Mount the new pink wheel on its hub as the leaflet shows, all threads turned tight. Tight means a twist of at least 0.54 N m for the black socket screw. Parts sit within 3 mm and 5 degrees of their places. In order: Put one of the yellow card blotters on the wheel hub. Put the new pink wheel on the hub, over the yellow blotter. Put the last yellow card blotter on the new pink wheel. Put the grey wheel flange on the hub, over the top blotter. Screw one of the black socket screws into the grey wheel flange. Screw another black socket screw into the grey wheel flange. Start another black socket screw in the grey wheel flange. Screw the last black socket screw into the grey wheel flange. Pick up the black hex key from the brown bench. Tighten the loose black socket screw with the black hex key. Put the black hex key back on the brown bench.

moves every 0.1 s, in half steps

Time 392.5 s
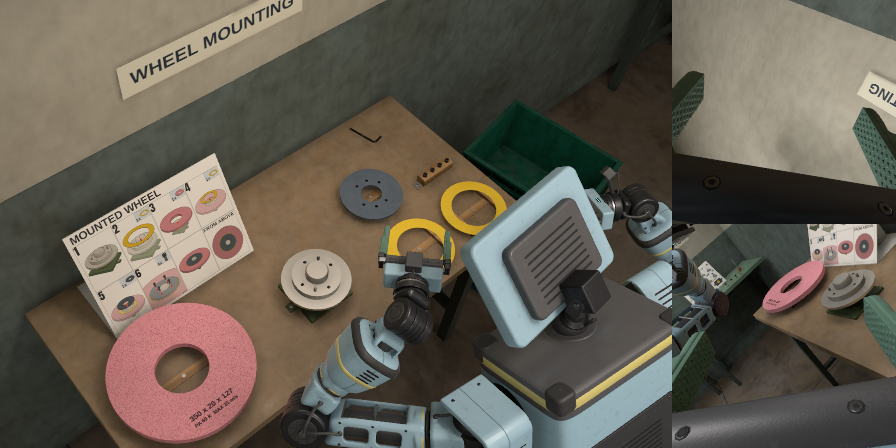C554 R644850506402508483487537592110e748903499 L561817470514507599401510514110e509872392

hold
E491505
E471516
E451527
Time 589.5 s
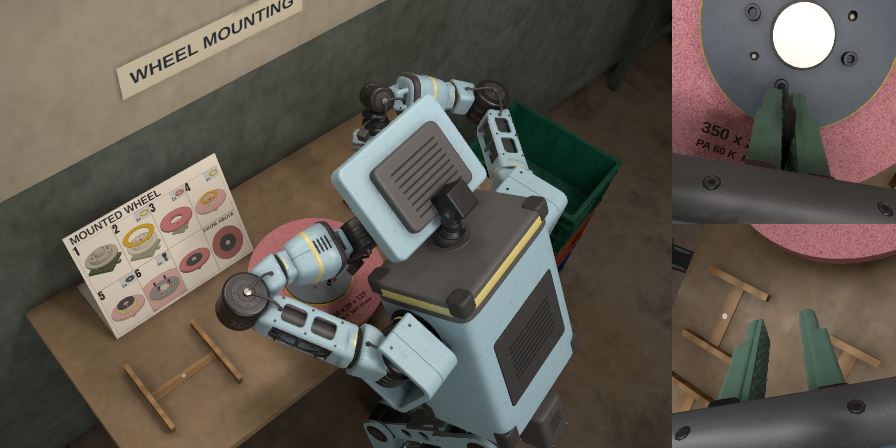C554 R550886558504584446403516518024e621856602 L522898494479596517563500578006e474837438

L500500500502520499500
L501500502500520500500
L501500502500520500500
L500500500502522499500
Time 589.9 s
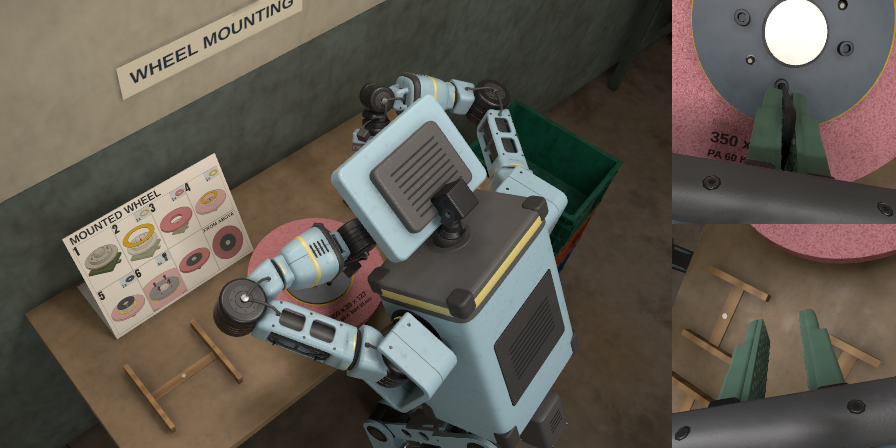C554 R550886558504584446403516518024e621856602 L522898494482596520574500567006e473839435

L500500500502522499500
L501500502500520500500
L501500502500520500500
L500500500502522499500e500502484
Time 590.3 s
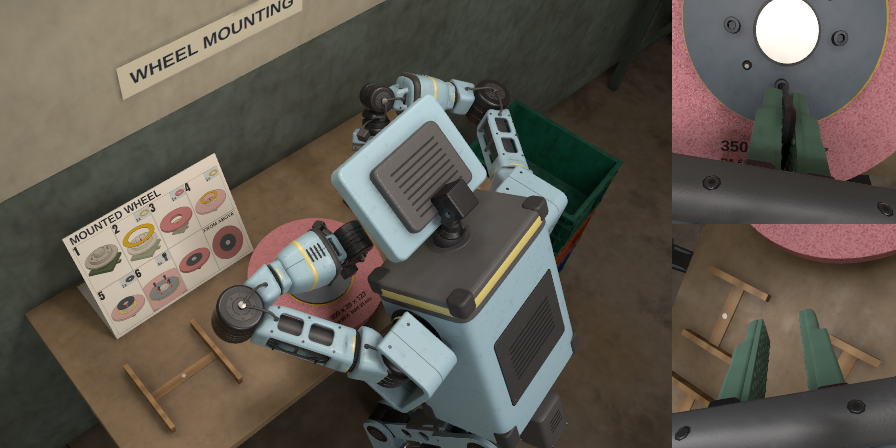C554 R550886558504584446403516518024e622856602 L522898494485596522584500555006e472840432

L500500500502520499500
L500500500502512499500
hold
hold
hold
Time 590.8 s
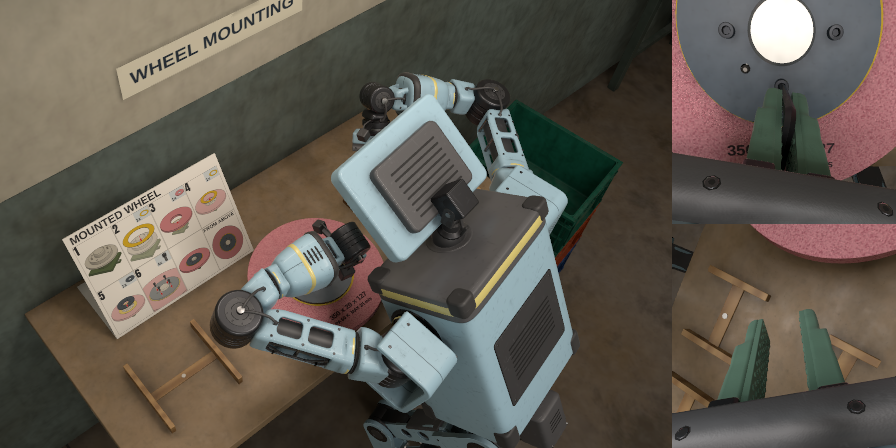C554 R550886558504584446403516518024e622856602 L522898494487596524588500548006e472841430

L501500502500498500500
L501500502500496500500
L501496502
L501490502
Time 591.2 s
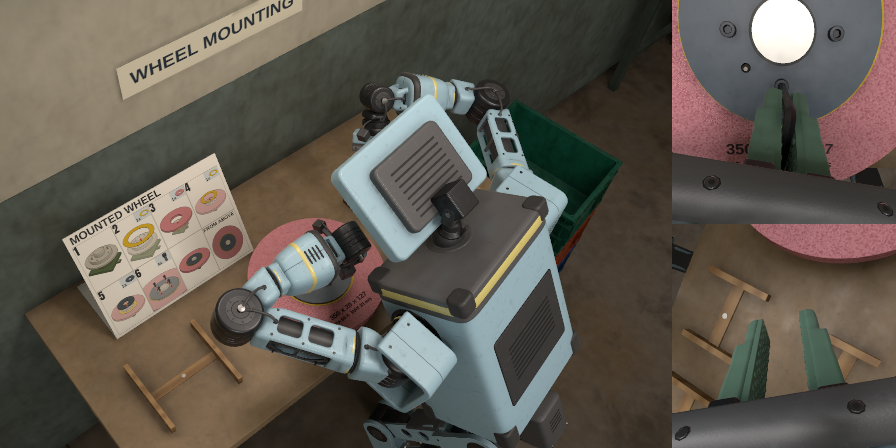C554 R550886558504584446403516518024e622856602 L522898494487596523587500550006e472840430

L501488502
L501488502
hold
hold
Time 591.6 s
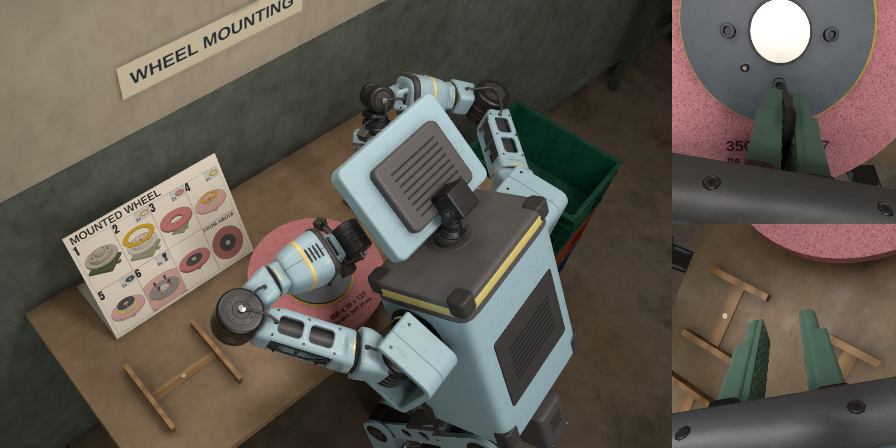C554 R550886558504584446403516518024e622856602 L522896494487596524587500550006e472839430

hold
L496498501500492500500
L491494505500482500500
L488496510501474502500
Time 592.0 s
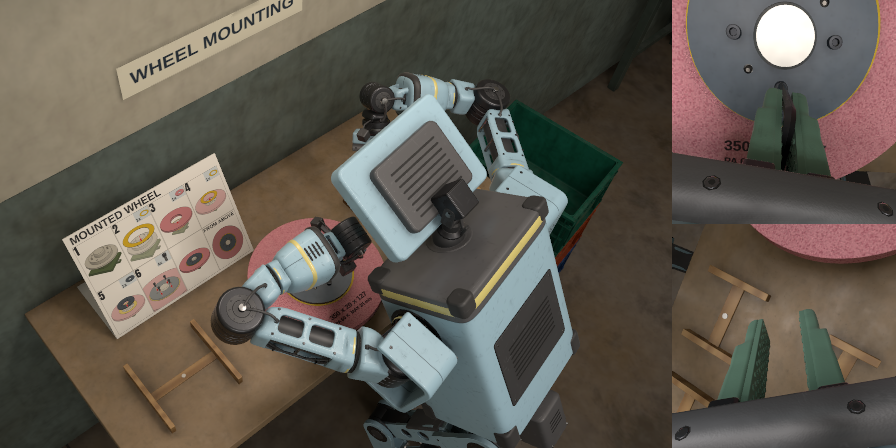C554 R550886558504584446403516518024e622856602 L521895495486596523583499555006e472839431

L483498514500468503500
L482500516500464503500
L481500514501462502500e506488516
L482500513503462503500e507486518
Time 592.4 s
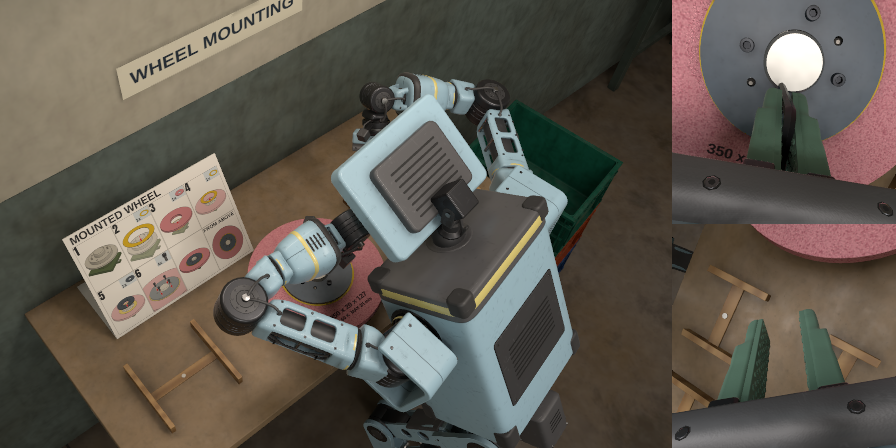C554 R550886558504584446403516518024e621856602 L517895498478596518563500577006e474837435

L484498512503462503500e508492522
L484498512501464502500e509490519
L486500512501464502500e508494522
L487500509501462502500e510496523
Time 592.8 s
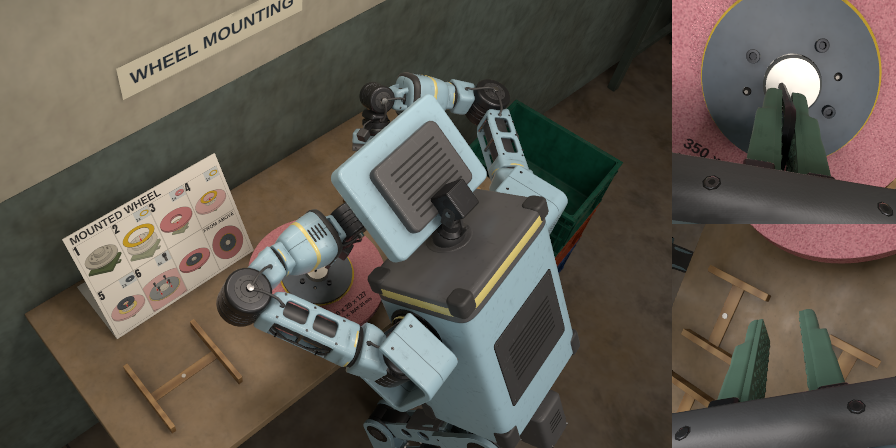C554 R550886558504584446403516518024e621856602 L514895501472595512539500592006e475835439

L491502508500462503500e507496523
L492500507500464503500e508494522
L493500504501464502500e510490518
L494500502501462502500e510490518
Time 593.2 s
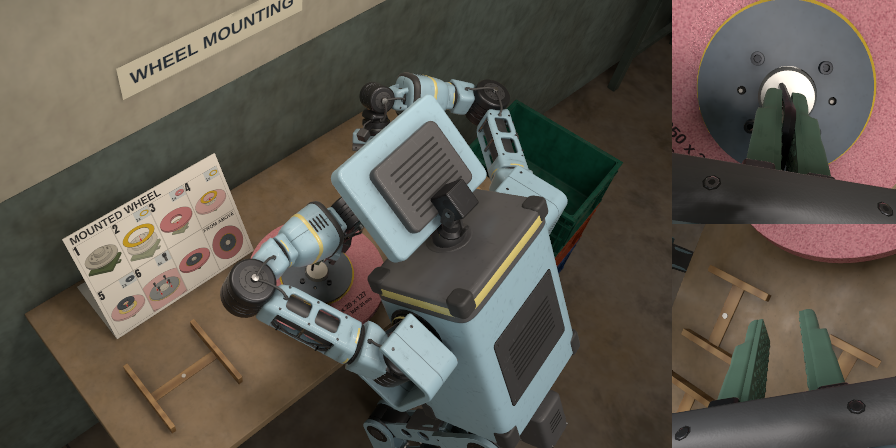C554 R550886558504584446403516518024e621857602 L512895502469595504512500599006e477834443

L497500503500462503500
L500500500500464503500
L502500499500464503500
L503500497500462503500
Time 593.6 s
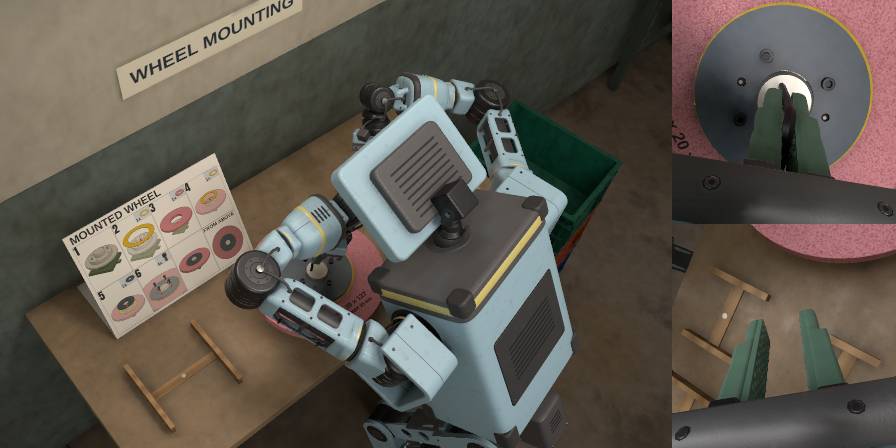C554 R550886558504584446403516518024e621856602 L512895502468594494484500599006e479833448

L506502498500462503500
L507502496500462503500
L509502495498464501500
L509500492500464500500
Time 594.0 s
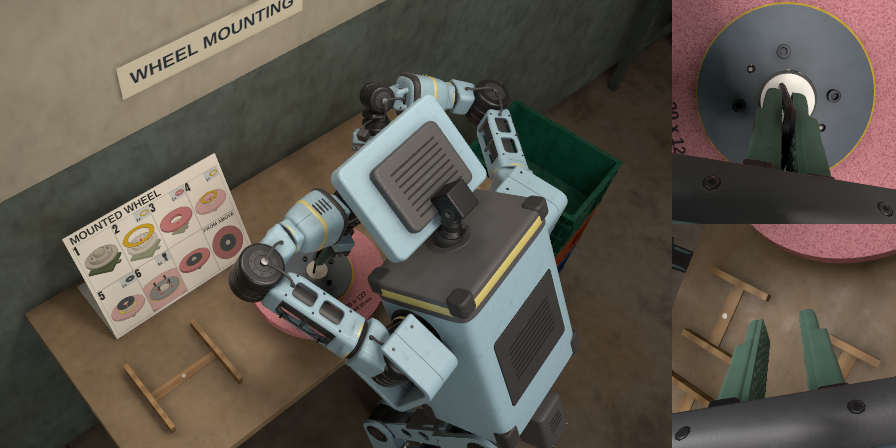C554 R550886558504584446403516518024e621856602 L514896501469594485457501590006e481832452

L513500491500462503500
L515500490500462503500
L515502490498464501500e508492509
L516502488498464501500
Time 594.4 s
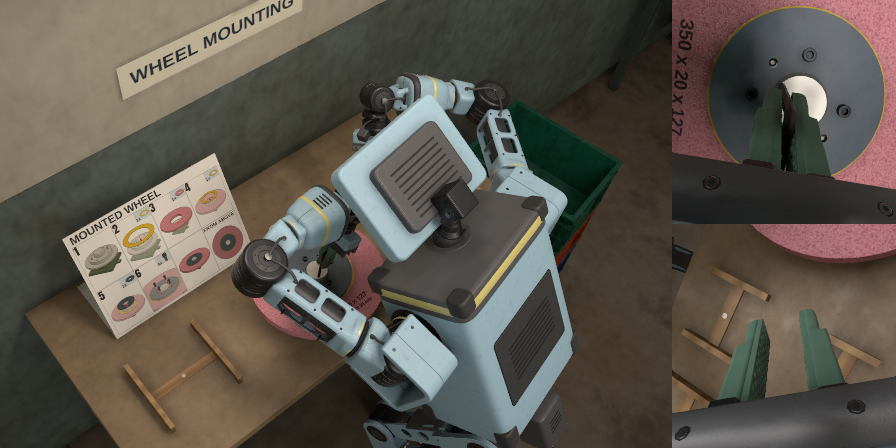C554 R550886558504584446403516518024e621857602 L517896499474593476433500575006e482831454

L518502487498462501500
L516502488498462501500
L518502490498466501500
L515500493498472501500
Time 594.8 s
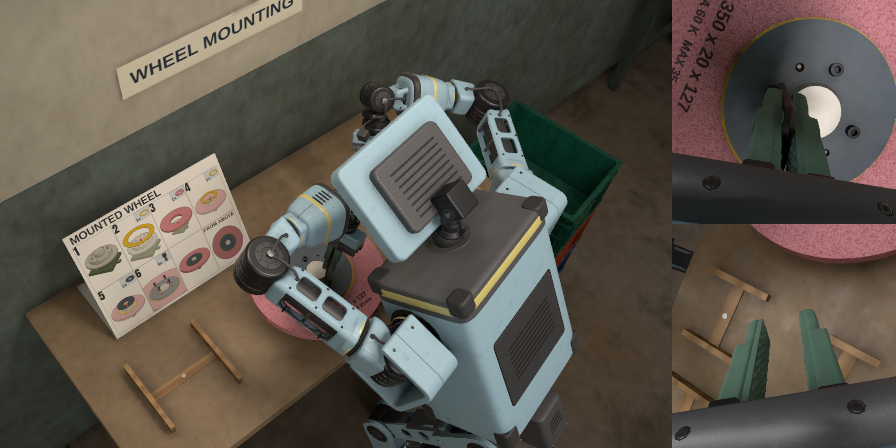C554 R550886558504584446403516518024e621857602 L521896496480593469416500554006e483831455

L510500494501480502500
L505500496500490500500
L502500499
hold
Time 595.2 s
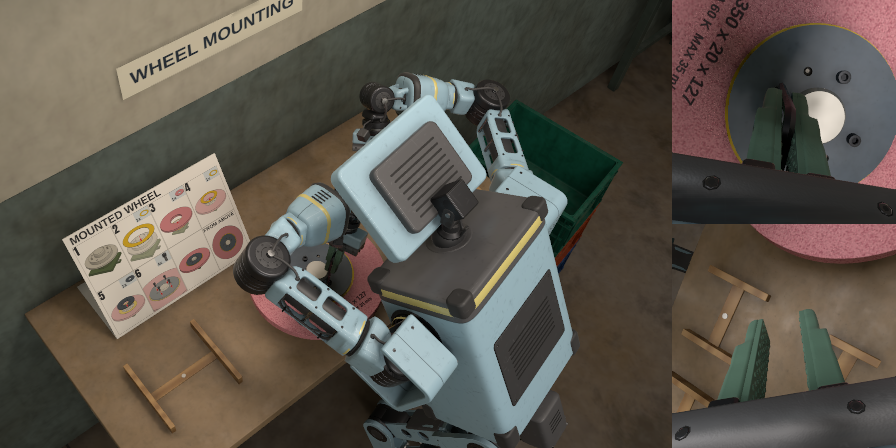C554 R550886558504584446403516518024e621857602 L522896496482593467412500548006e483831456

hold
L503502500501500502500
L503504500503498500500
L504504502
L501506502
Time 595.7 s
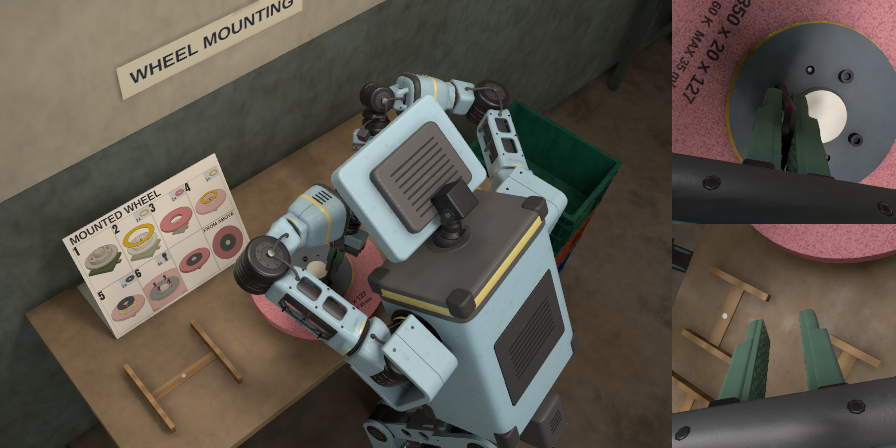C554 R550886558504584446403516518024e621857602 L522897496482593468412499548006e483831456

L501506502
L500500500
hold
hold
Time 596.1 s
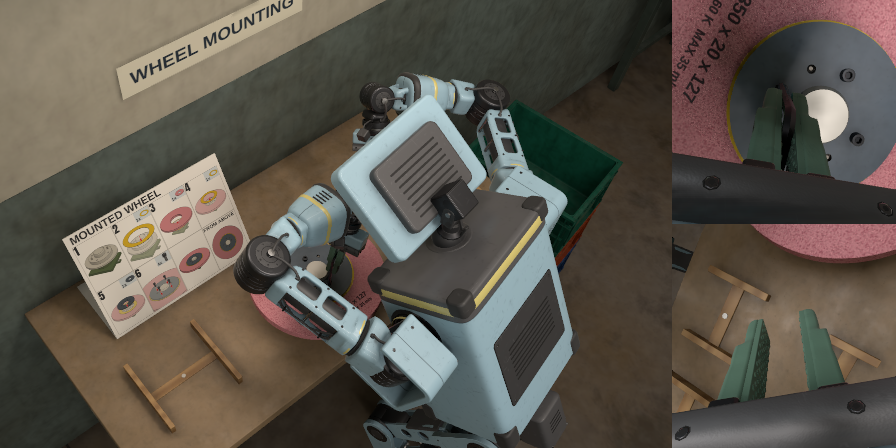C554 R550886558504584446403516518024e621857602 L522897496482593468412499548006e483831456

hold
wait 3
L501500502
L501502504500498500500
L501504504
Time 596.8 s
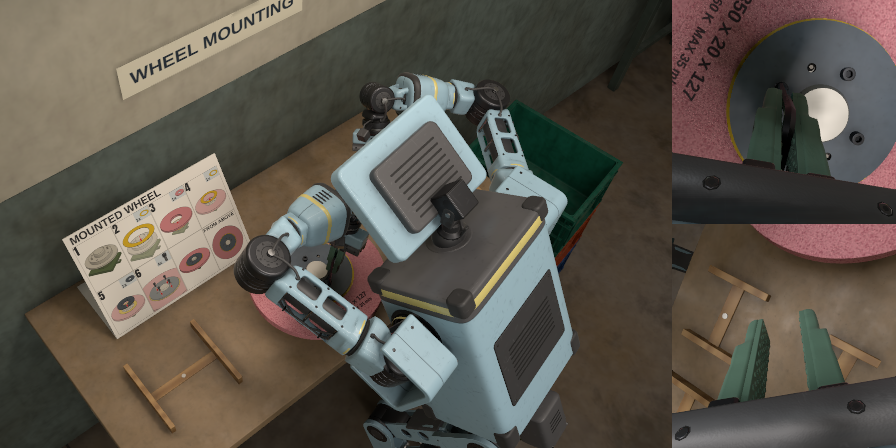C554 R550886558504584446403516518024e621857602 L522897496482593468412499547006e483831456

hold
L501506504
L501504504
L501504504
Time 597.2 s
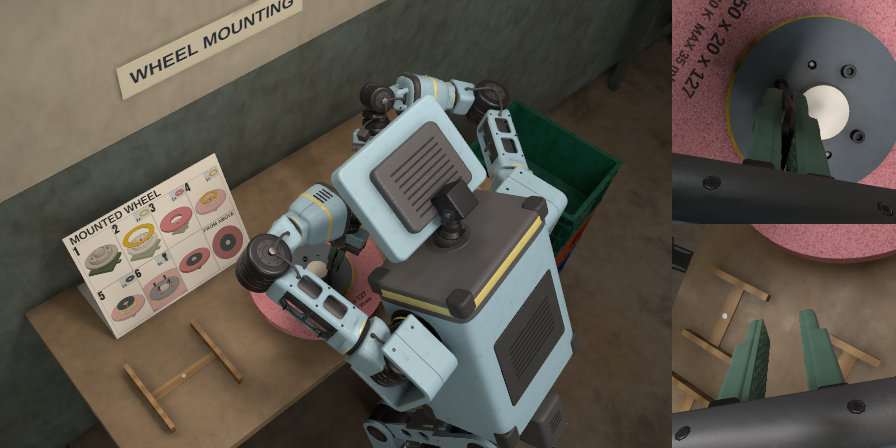C554 R550886558504584446403516518024e621857602 L523898497482593468412499547006e484832457

L503500503
L503500503504500499500
L501502502509500495500
L499502498513500491500
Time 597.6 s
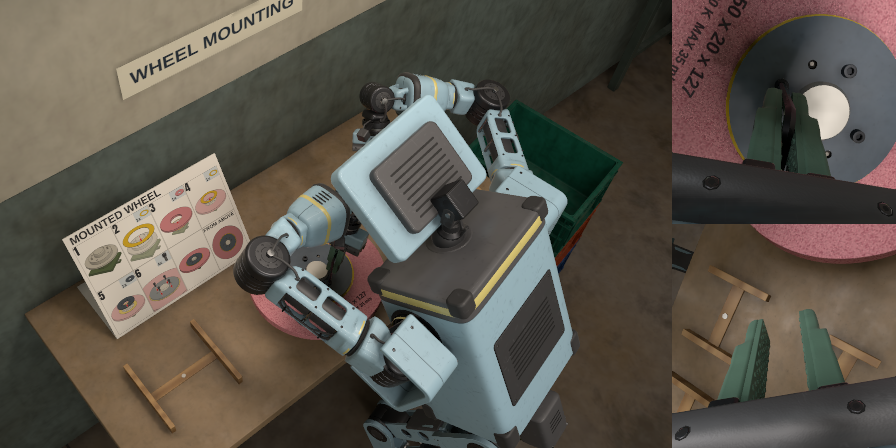C554 R550886558504584446403516518024e621857602 L522898497484594471412499547006e483832456

L499502496516500491500
L500502497512500495500
L500502497
hold
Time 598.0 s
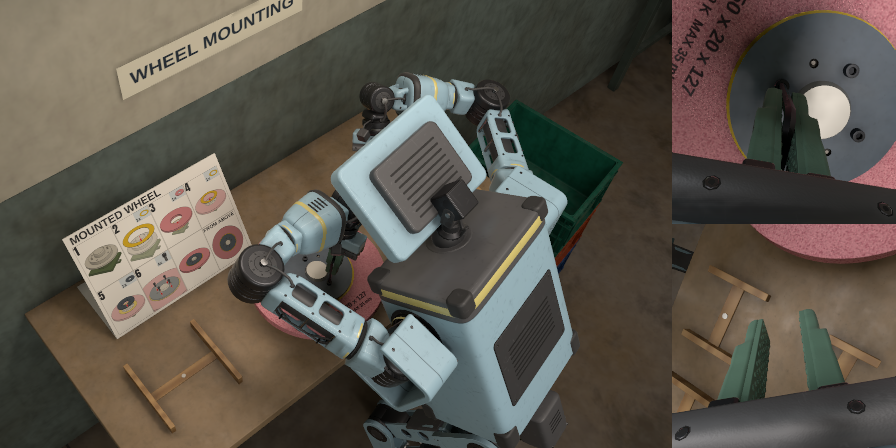C554 R550886558504584446403516518024e621857602 L522898496486596477412499547006e480833451

hold
L500500500
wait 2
L500502500499506498500
L500502500499516498500
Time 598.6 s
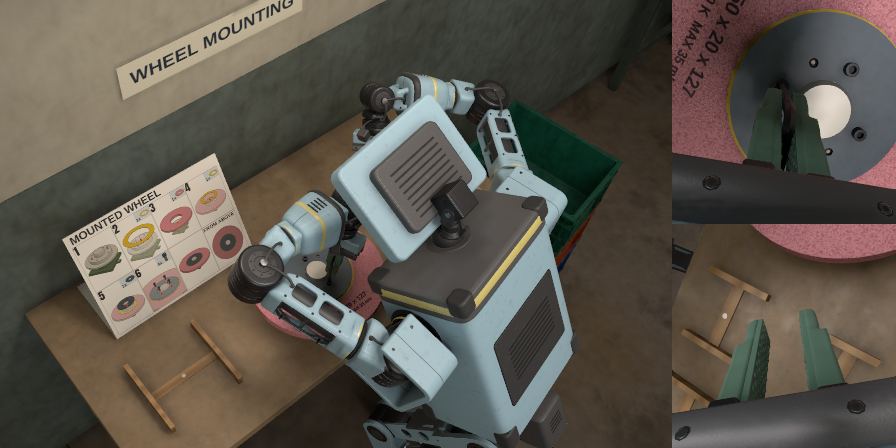C554 R550886558504584446403516518024e621857602 L522898496486596477413500550006e480833451

L500502500500520500500
L500502500502520499500
L500502500502520499500
L500502500500522500500
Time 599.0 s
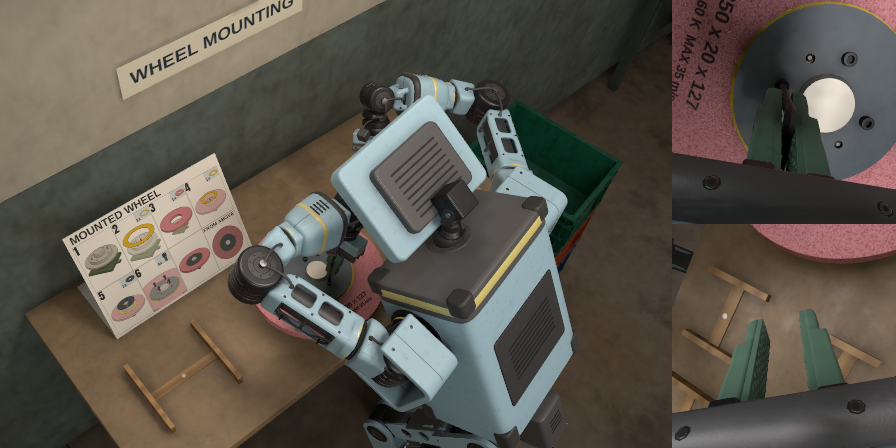C554 R550886558504584446403516518024e621857602 L522898496483596480422499562006e480833451

L500502500500522500500
L500502500500522500500
L500502500500520500500
L500502500500520500500
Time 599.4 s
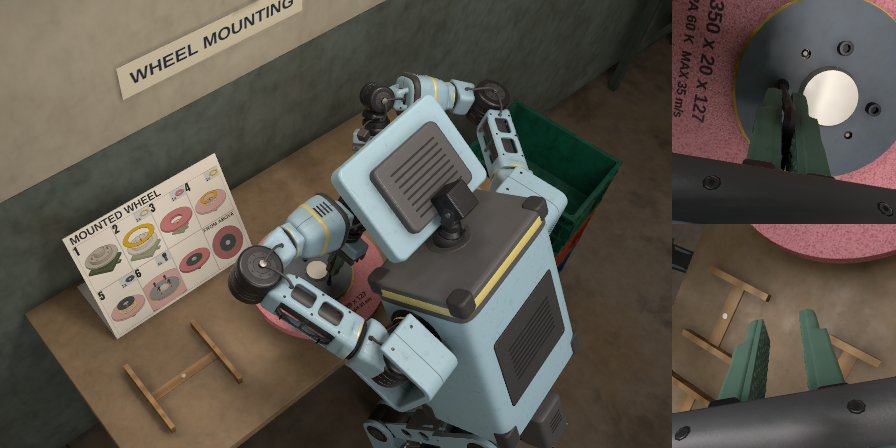C554 R550886558504584446403516518024e621857602 L522898496480596482433499574006e480834451

L500502500500522500500
L500502500500522500500
L500502500502520499500
L500502500502520499500e498498494
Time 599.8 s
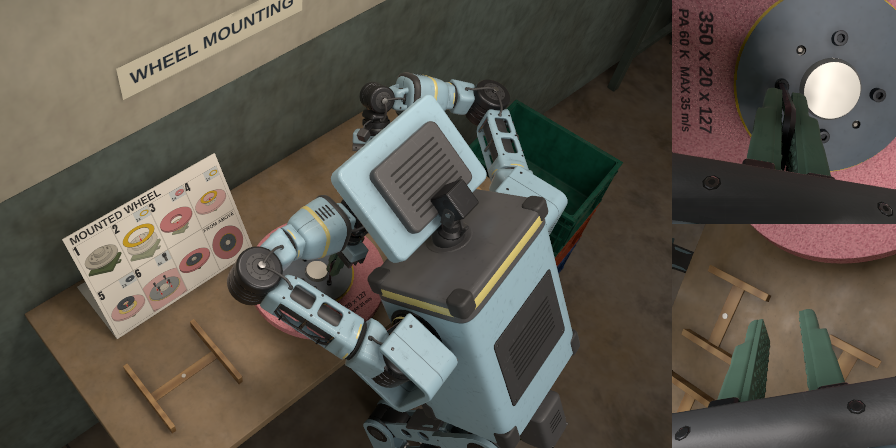C554 R550886558504584446403516518024e621857602 L522898495477596486445499583006e480834451

L500502500500522500500
L500502500500522500500
L500502500500520500500
L500502500500520500500
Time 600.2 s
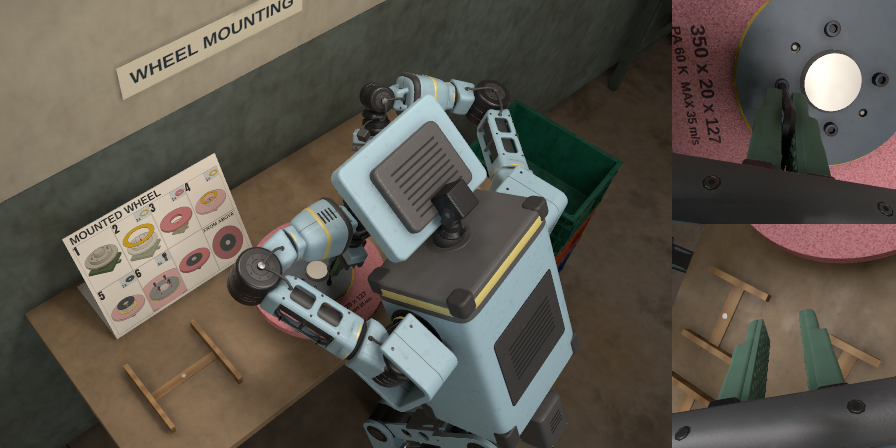C554 R550886558504584446403516518024e621856602 L523898495475596489459499591006e479834451

L500502500500522500500
L499502498502522499500
L500502500500520497500
L500502500499520498500
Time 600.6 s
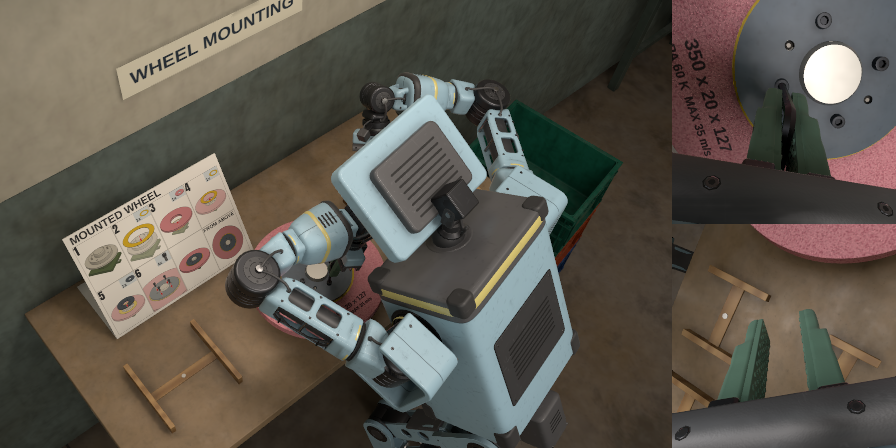C554 R550886558504584446403516518024e621856602 L523898495474596493474500596006e479835449

L500502500500520500500
L500502500500522500500
L500502500500522500500
L500502500500520500500e496500493
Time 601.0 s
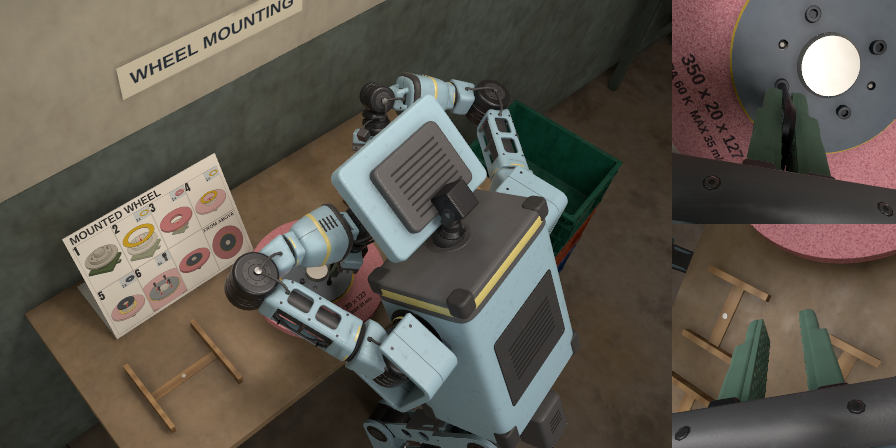C554 R550886558504584446403516518024e621856602 L523898495473596498489500599006e478835449

L500502500500520500500
L500502500502520499500
L500502500502522499500
L500502500500522500500
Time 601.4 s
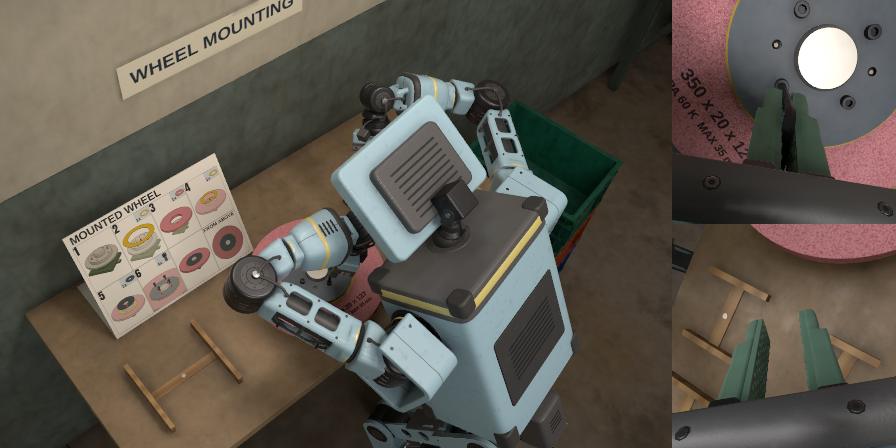C554 R550886558504584446403516518024e621857602 L523898495473596502505499600006e477836447

L498502501499520498500
L498502501499520498500
L500502500502522499500
L500502500503522500500e499498490
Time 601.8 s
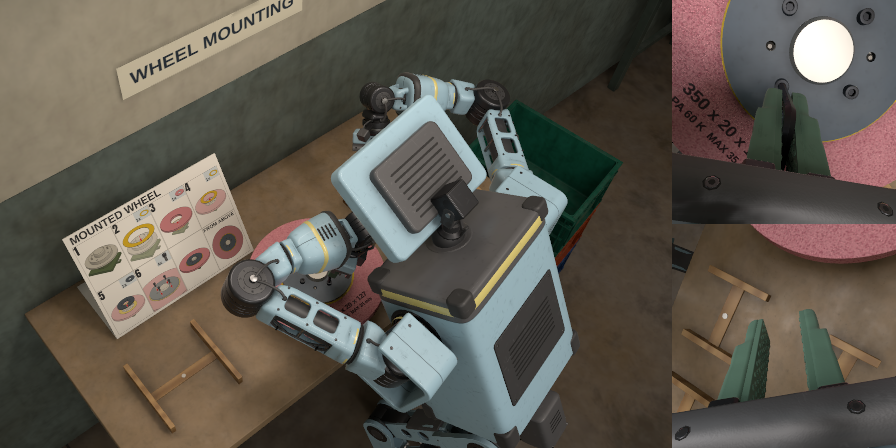C554 R550886558504584446403516518024e621857602 L523898495474596506521499598006e477837445

L500502500500520500500
L500502500500520500500
L500502500500522500500
L500502500502522499500
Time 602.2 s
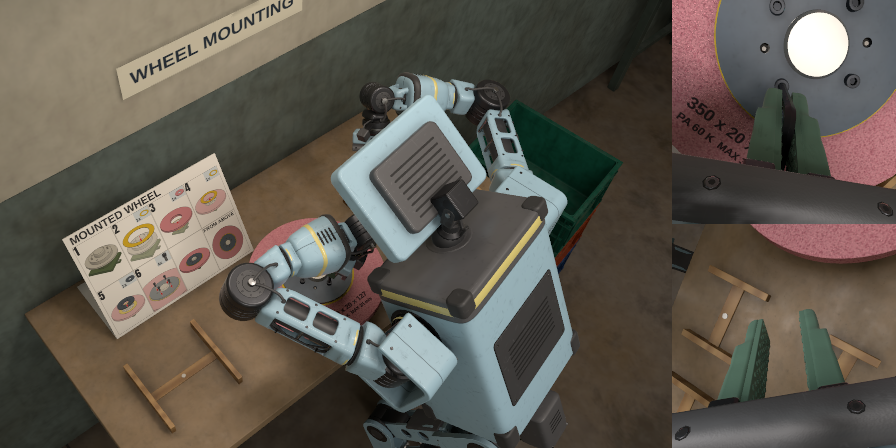C554 R550886558504584446403516518024e621857602 L523898494475596510536500593006e476837443

L498502501500520497500
L500502503499520498500
L500502500500520500500
L500502500502522499500
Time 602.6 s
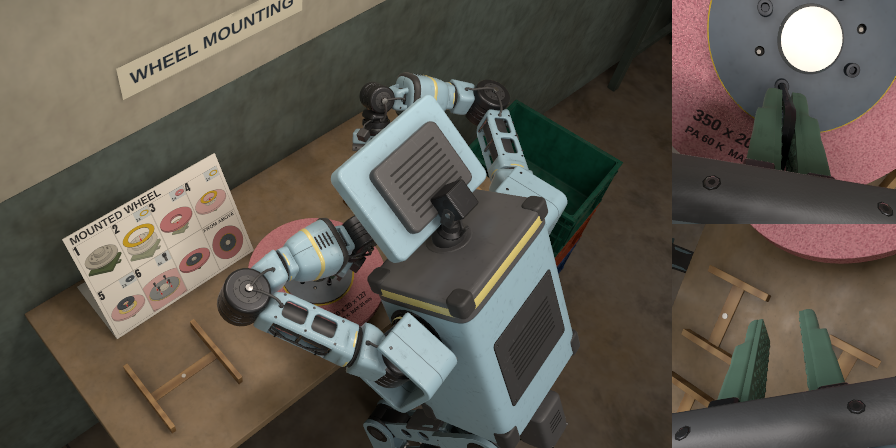C554 R550886558504584446403516518024e621857602 L522898494477596513550500587006e475838441

L500502500502522499500
L501502502500520500500
L501502502500520500500
L500502500502520499500
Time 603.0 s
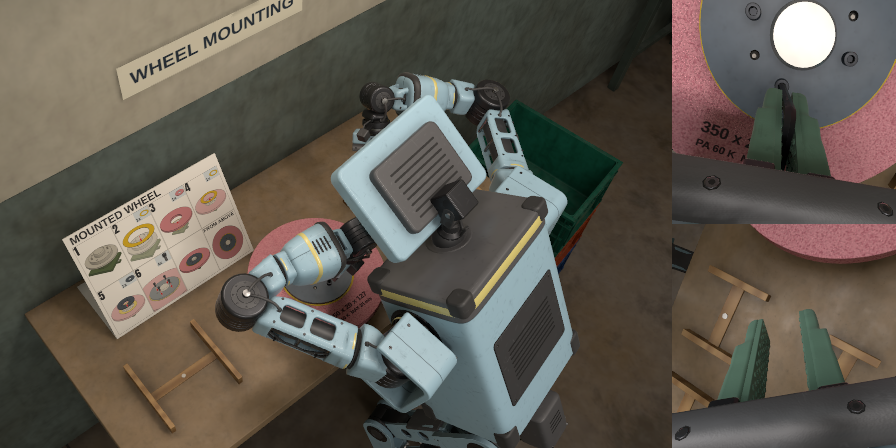C554 R550886558504584446403516518024e621857602 L522898494479596517562500578006e474839438

L500502500502516499500
hold
hold
hold
L500502503499498498500
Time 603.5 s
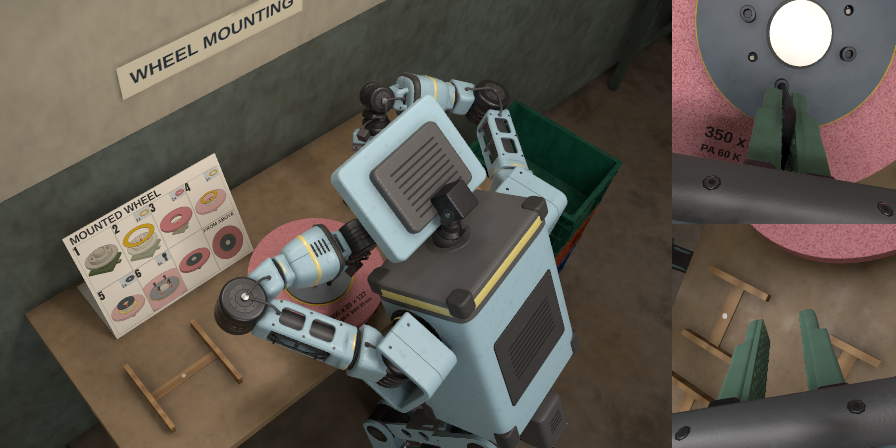C554 R550886558504584446403516518024e621857602 L522898494480596518566500575006e473840437

L500502503500496497500
L501498502502496499500
L501494502e502486496
L501490502e503488497
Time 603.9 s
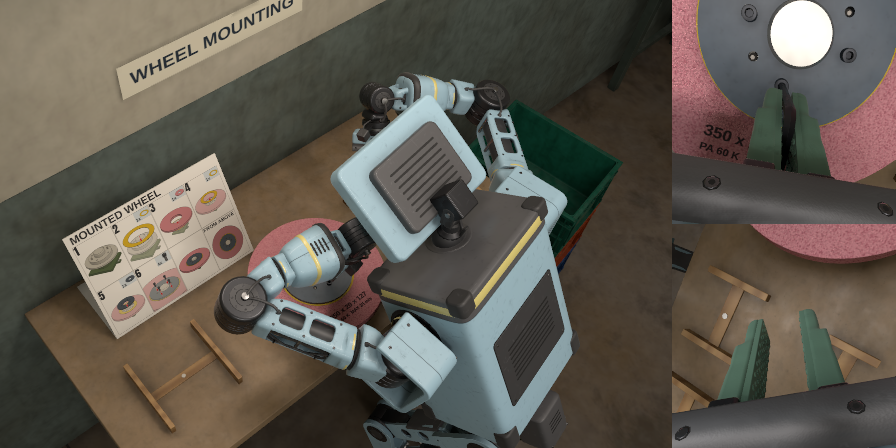C554 R550886558504584446403516518024e621857602 L522898494480596517565500576006e474839437

L501486502
hold
hold
L499500498
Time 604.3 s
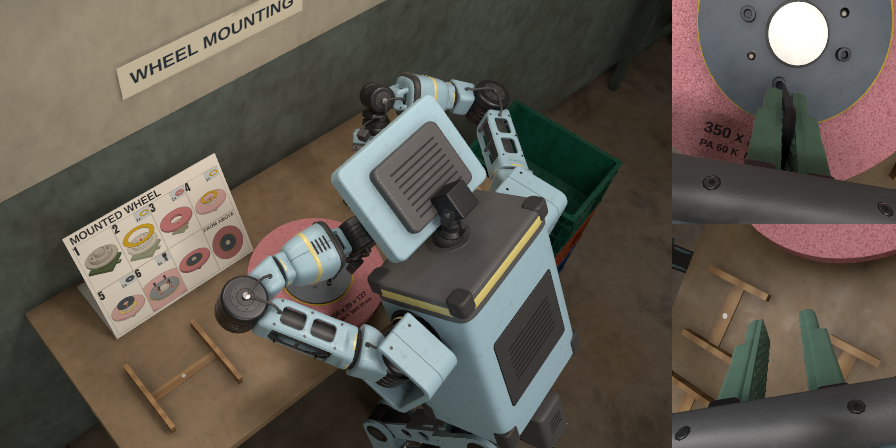C554 R550886558504584446403516518024e621857602 L523896494480596518565499576006e474838436

hold
hold
L495496504500496500500
L491494508501488502500
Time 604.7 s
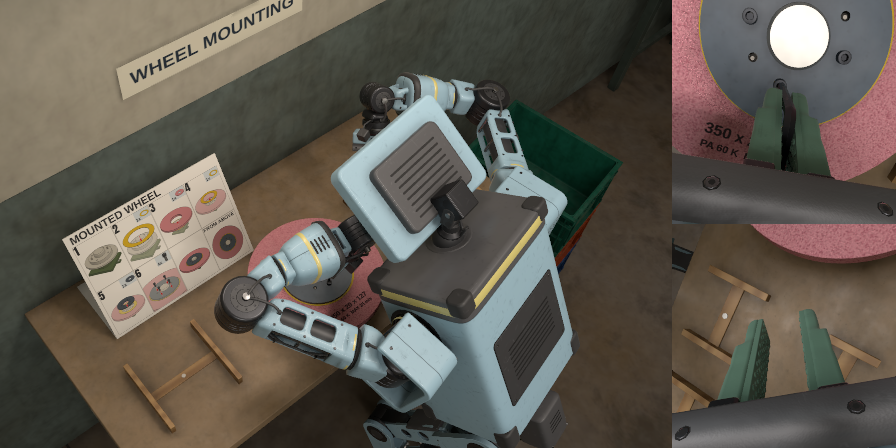C554 R550886558504584446403516518024e621857602 L522895495480596517563499578006e474838436

L486496512500478503500
L482498516501470504500
L479498518501466504500
L476498518503466503500
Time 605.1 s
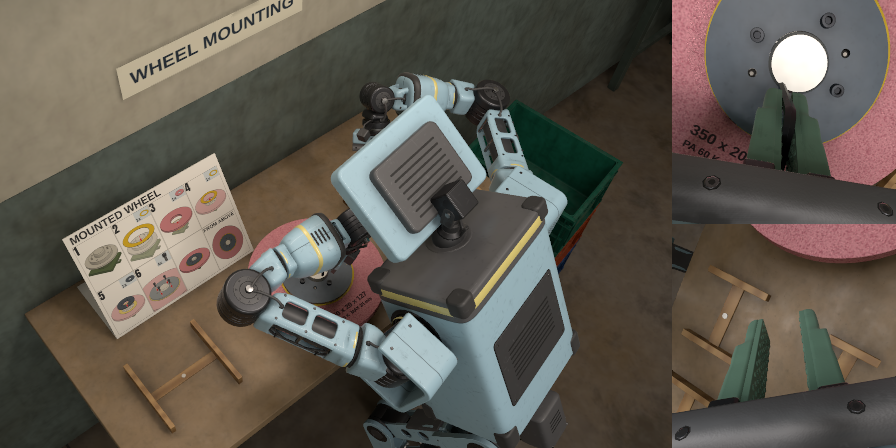C554 R550886558504584446403516518024e621857602 L518895498474596513544500590006e475837439

L479500515503466503500
L485500513501464504500e510486521
L491500508501464504500
L497500503501464504500
